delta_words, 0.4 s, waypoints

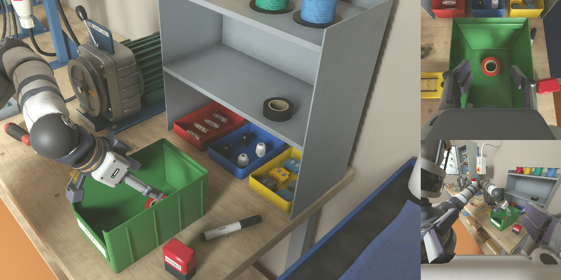R -263 318 167, -4 7 100, 100 -5 4, 120. L -131 564 586, 45 80 40, 67 0 -74, 80. Camera 677, 0 62 79, 100 0 0

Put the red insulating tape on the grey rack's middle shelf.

L right 23 down 80 away 21 tipaway 0
